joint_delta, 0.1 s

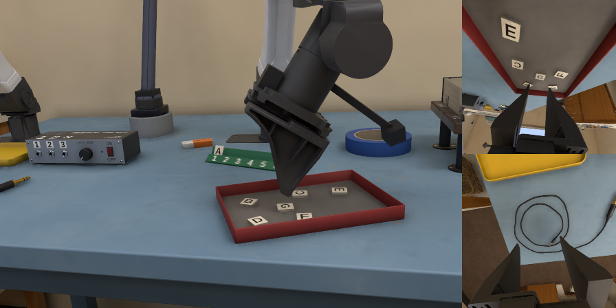R joints 1 29 69 86 90 -1, 399 -294 118, -7 0 -100, -5 100 0, 75. L joints -19 25 93 66 57 -98, 424 369 39, 12 -53 -84, 98 22 0, 34. Camera 936 436 226, -93 -25 -27, -24 97 -7

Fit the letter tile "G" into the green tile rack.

L499504511480504504500
